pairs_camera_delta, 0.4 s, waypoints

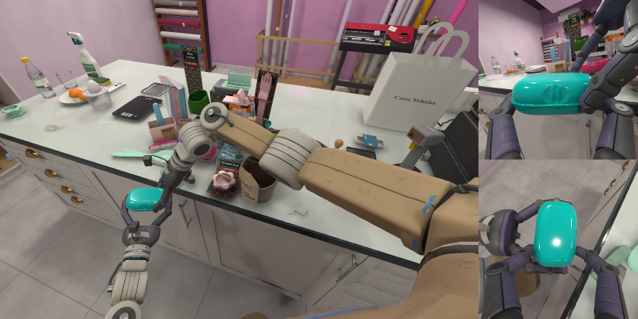R -240 107 607, -58 66 48, -16 -67 72, 61, tips 0 -45 146, 0 33 146. L -272 116 617, -10 -75 65, 99 -1 15, 100, tips 0 58 147, 0 -59 147. Camera 571, 0 -72 -69

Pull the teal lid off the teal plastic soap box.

R: position x=+5 y=+0 z=+1 rotation rx=+0.0 ry=+0.1 rz=+0.0 grip=-16 thumb thumb_x=+0 thumb_y=+42 thumb_z=-12 index index_x=+0 index_y=-54 index_z=-28 | L: position x=+0 y=+0 z=+0 rotation rx=+0.1 ry=+0.0 rz=-0.1 grip=-15 thumb thumb_x=+0 thumb_y=-42 thumb_z=-4 index index_x=+0 index_y=+64 index_z=-15
